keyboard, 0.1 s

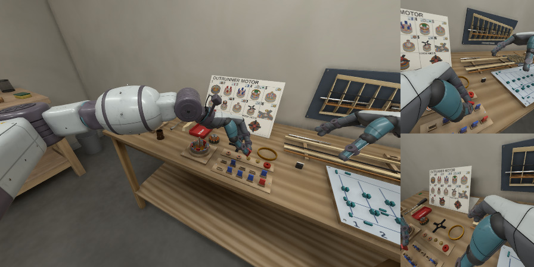R 414 260 367, -66 74 15, 24 1 97, 119, tips 21 -14 152, 30 130 154, 6 130 155. L 161 314 398, 50 75 -43, -63 -2 -77, 0, tips 21 -49 152, 25 -69 153, 9 -55 86. Base. Head 29 32. Camera 438, 0 54 84, 100 0 0

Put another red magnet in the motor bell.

L> d9 s8 q4 middle 0 -1 -2
